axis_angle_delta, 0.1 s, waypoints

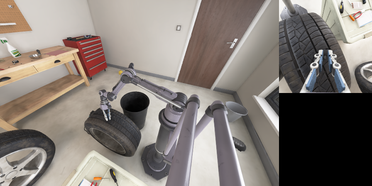R 509 78 681, -28 35 -89, 39 89 22, 13. Camera 37 403 1396, 33 -69 -64, -90 -43 0

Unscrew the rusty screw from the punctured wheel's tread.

position: -0.1 0.1 0.0; rotation: 0.12 0.00 -0.99 13.1
